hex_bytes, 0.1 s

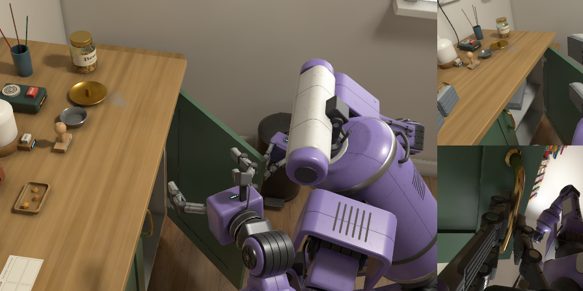R 210 1147 1030, -56 -8 -83, 83 -1 -56, 11. L 19 771 683, -44 21 87, 89 -4 46, 128. Camera 1377, 5 71 70, 100 -7 0

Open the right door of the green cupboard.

7EE8196DD81180D7FDFFF800800800800800800000
